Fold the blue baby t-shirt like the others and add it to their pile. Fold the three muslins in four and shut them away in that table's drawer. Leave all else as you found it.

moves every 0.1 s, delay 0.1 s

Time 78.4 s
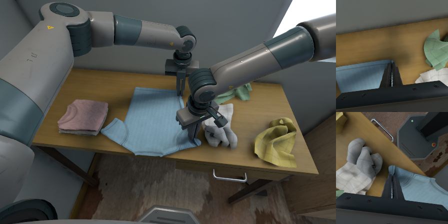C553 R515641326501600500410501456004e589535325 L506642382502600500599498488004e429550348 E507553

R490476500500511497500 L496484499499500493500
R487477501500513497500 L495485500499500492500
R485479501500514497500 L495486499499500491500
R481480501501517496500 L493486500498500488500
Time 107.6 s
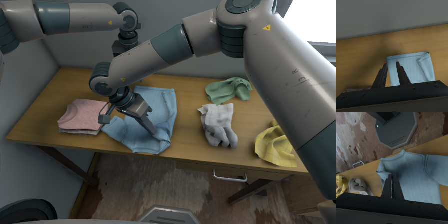C553 R478635327540591495425536556004e528539330 L457628389500600500599500489031e390544339 E507553

R496506500503504499500
hold
hold
hold
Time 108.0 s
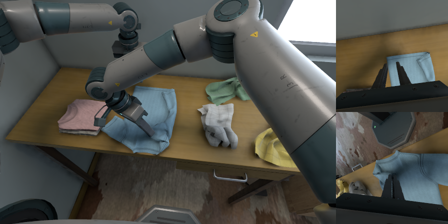C553 R476638327542591496430536561004e525541330 L457628389500600500599500489031e390544339 E507553

R498499501
R495499503500501500500
R492499505
R490499506500502500500
R490499507
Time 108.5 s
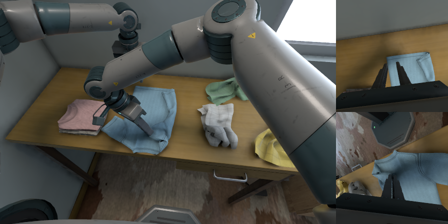C553 R474638328542591495430536562004e523542329 L457628389500600500599500489031e390544339 E507553

R490499507501502500500
R491499506
R492499505
R495499503
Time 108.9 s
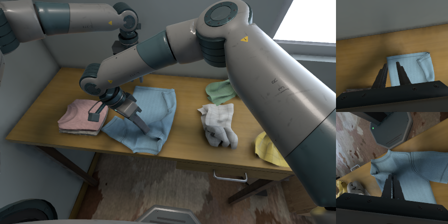C553 R470638331542591495432536564004e520543328 L457628389500600500599500489031e390544339 E507553

R498499501501500500500
hold
hold
hold
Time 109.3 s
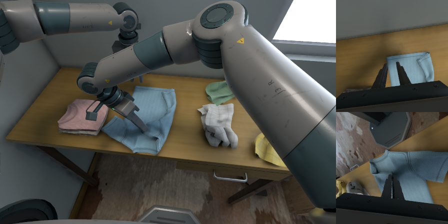C553 R469638332542590495432535564004e518543328 L457628389500600500599500489031e390544339 E507553

R500498499500500500520
hold
R500497499
R501497499
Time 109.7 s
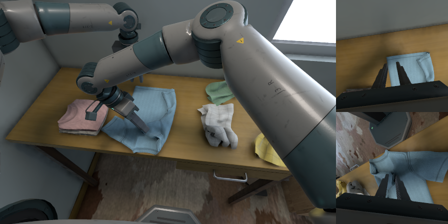C553 R469638332542590495432535564024e518543328 L457628389500600500599500489031e390544339 E507553

hold
hold
hold
R496489499501500503504e503491500 L501501499
R490480500501500506508e506484500 L501504499
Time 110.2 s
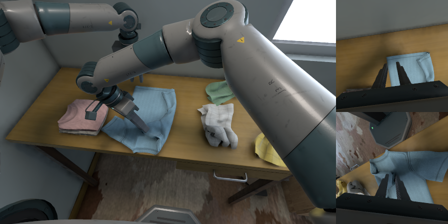C553 R469638332542590495432535564024e518543328 L457628389500600500599500489031e390544339 E507553

R481477502501500510500 L501507498
R472482503501499513500 L501509497
R462488506501499515500 L501511497
R455493508501498516500 L500511497
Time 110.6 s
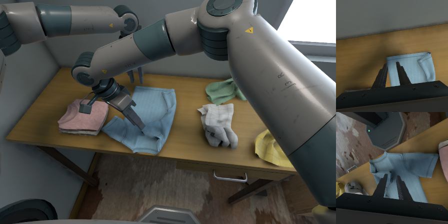C553 R463632333533594496428528564032e520538328 L457630389500600500599500489031e390545339 E507553

R452496509501498517500 L500512497
R454499509502498517500 L500511497
R459506508502499515500 L501511497
R466515507502499513500 L501510498
